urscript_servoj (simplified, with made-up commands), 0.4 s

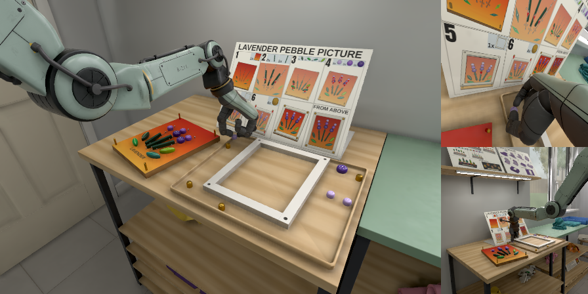R joints 9 28 63 -19 -76 53, 690 -140 26, -11 19 -98, 49 -84 -22, 3, tips 22 39 129, 24 70 130, 8 52 81, -13 49 72. Torso joints 716. Base. Camera 50 -395 416, 77 37 -52, 40 -91 -6
servoj([0.1603, 0.4867, 1.0991, -0.3314, -1.3205, 0.9272])
rq_move(248)
set_thumb([0.022, 0.039, 0.129])
set_index([0.024, 0.070, 0.130])
set_middle([0.008, 0.052, 0.081])
set_ring([-0.013, 0.049, 0.072])
set_torso([0.716])
set_base([0.000, 0.000, 0.0000])

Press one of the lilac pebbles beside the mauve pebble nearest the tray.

servoj([0.0825, 0.4643, 1.2377, -0.3794, -1.5082, 1.1028])
rq_move(255)
set_thumb([0.022, 0.042, 0.127])
set_index([0.025, 0.066, 0.128])
set_middle([0.008, 0.053, 0.078])
set_ring([-0.013, 0.050, 0.070])
set_base([0.000, 0.000, 0.0001])
